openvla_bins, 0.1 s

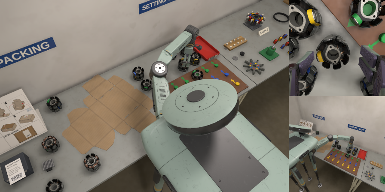R 294 -252 1564, 1 58 81, -17 80 -57, 93. Base. Camera 1225, 0 -58 -82

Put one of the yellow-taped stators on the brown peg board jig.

126 127 129 128 128 128 197 128 128 128
